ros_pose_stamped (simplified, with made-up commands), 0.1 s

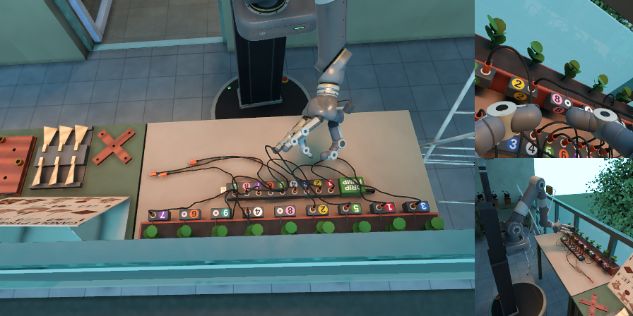R 626 46 205, 86 -30 -42, -8 -88 47, 23, tips 0 -24 157, 30 125 157, 0 22 160, -30 117 164. Base. Camera 961 -172 1009, -42 0 -91, 13 99 -7
pose: {position: {x: 0.6260, y: 0.0464, z: 0.2046}, orientation: {x: 0.837, y: 0.087, z: 0.489, w: 0.230}}
gripper: {position: 0.0231}
thumb: {thumb_x: 0.0000, thumb_y: -0.0244, thumb_z: 0.1575}
index: {index_x: 0.0303, index_y: 0.1245, index_z: 0.1568}
middle: {middle_x: 0.0000, middle_y: 0.0220, middle_z: 0.1599}
ring: {ring_x: -0.0303, ring_y: 0.1170, ring_z: 0.1637}
base: {forward: 0.0000, left: 0.0000, turn_left: 0.000}

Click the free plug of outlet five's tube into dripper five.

pose: {position: {x: 0.6251, y: -0.0051, z: 0.1988}, orientation: {x: 0.850, y: 0.139, z: 0.443, w: 0.251}}
gripper: {position: 0.0235}
thumb: {thumb_x: 0.0000, thumb_y: -0.0249, thumb_z: 0.1581}
index: {index_x: 0.0303, index_y: 0.1246, index_z: 0.1568}
middle: {middle_x: 0.0000, middle_y: 0.0215, middle_z: 0.1606}
ring: {ring_x: -0.0303, ring_y: 0.1270, ring_z: 0.1527}
base: {forward: -0.0001, left: 0.0000, turn_left: 0.000}
